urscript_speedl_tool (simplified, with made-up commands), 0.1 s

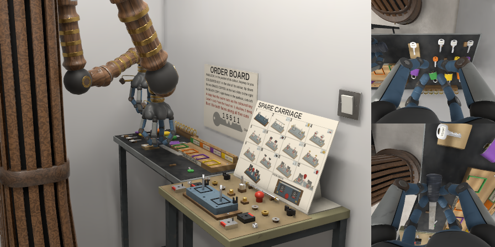R -117 531 1922, 0 100 1, 99 0 -14, 36, tips 0 -31 176, 26 7 175, 5 25 176, -24 -6 176. L -191 434 2146, 0 100 0, -95 0 30, 38, tips 0 29 179, 28 0 179, 0 -28 179, -28 0 179. Base. Camera 598, 0 23 97, 100 0 0

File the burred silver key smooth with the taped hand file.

right: speedl(in_tool([-0.073, 0.030, -0.015, 0.00, -0.02, -0.70]), a=5)
right: rq_move(227)
right: set_thumb([0.000, 0.000, 0.000])
right: set_index([0.000, 0.000, 0.000])
right: set_middle([0.000, 0.000, 0.000])
right: set_ring([0.000, 0.000, 0.000])
left: speedl(in_tool([0.157, -0.057, 0.132, 0.03, 0.00, 0.00]), a=5)
left: rq_move(206)
left: set_thumb([0.000, 0.000, 0.000])
left: set_index([0.000, 0.000, 0.000])
left: set_middle([0.000, 0.000, 0.000])
left: set_ring([0.000, 0.000, 0.000])
set_base([0.000, 0.000, 0.00])
